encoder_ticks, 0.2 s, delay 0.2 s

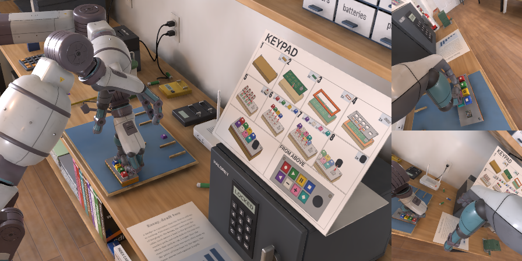R joints 12 78 68 122 88 -98 21, 498 -545 340, 0 0 -100, 100 0 0, 119, tips 21 -14 152, 30 130 154, 6 130 155. L joints 125 -3 -93 97 75 -59 29, 536 -385 58, -4 9 -99, -25 96 10, 2, tips 24 -40 133, 27 -71 135, 9 -54 83. Torso joints 278. Camera 243 -1536 1018, 34 75 -57, 92 -40 1
2183,2934,2825,3432,3054,929,2281,119,21,-14,152,30,130,154,6,130,155,3474,2015,986,3148,2901,1382,2378,2,24,-40,133,27,-71,135,9,-54,83,278

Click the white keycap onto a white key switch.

2183,2934,2825,3432,3054,928,2281,119,21,-14,152,30,130,154,6,130,155,3475,2015,988,3149,2901,1381,2378,5,24,-38,133,27,-73,135,9,-54,86,278
